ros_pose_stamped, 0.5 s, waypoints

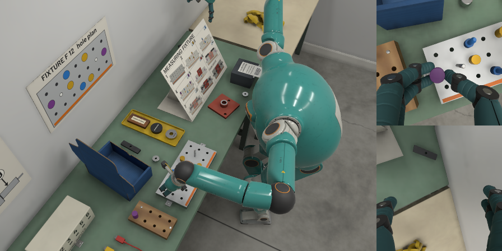R 424 -515 257, 32 -26 -91, 73 -55 41, 126, tips 0 -75 146, 12 74 147, -12 74 147. L 480 408 96, 27 -25 -93, -70 -72 -1, 13, tips 0 15 145, 12 -15 146, -12 -16 146. Base. Camera 357 1015 1272, 5 -61 -79, -100 -8 -1
right_pose: {position: {x: 0.4239, y: -0.5148, z: 0.2566}, orientation: {x: 0.876, y: 0.434, z: 0.086, w: 0.190}}
right_gripper: {position: 0.1261}
right_thumb: {thumb_x: 0.0000, thumb_y: -0.0749, thumb_z: 0.1456}
right_index: {index_x: 0.0115, index_y: 0.0736, index_z: 0.1467}
right_middle: {middle_x: -0.0115, middle_y: 0.0736, middle_z: 0.1467}
left_pose: {position: {x: 0.4801, y: 0.4079, z: 0.0961}, orientation: {x: 0.910, y: -0.369, z: 0.174, w: 0.067}}
left_gripper: {position: 0.0132}
left_thumb: {thumb_x: 0.0000, thumb_y: 0.0149, thumb_z: 0.1449}
left_index: {index_x: 0.0115, index_y: -0.0150, index_z: 0.1463}
left_middle: {middle_x: -0.0115, middle_y: -0.0159, middle_z: 0.1462}
base: {forward: 0.0000, left: 0.0000, turn_left: 0.000}

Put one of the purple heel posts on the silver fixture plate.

right_pose: {position: {x: 0.4239, y: -0.5147, z: 0.2567}, orientation: {x: 0.876, y: 0.434, z: 0.086, w: 0.190}}
left_pose: {position: {x: 0.4743, y: 0.4021, z: 0.0665}, orientation: {x: 0.906, y: -0.380, z: 0.171, w: 0.068}}
left_gripper: {position: 0.0005}
left_thumb: {thumb_x: 0.0000, thumb_y: 0.0043, thumb_z: 0.1408}
left_index: {index_x: 0.0115, index_y: -0.0065, index_z: 0.1431}
left_middle: {middle_x: -0.0115, middle_y: -0.0082, middle_z: 0.1434}
base: {forward: -0.0001, left: 0.0002, turn_left: 0.000}
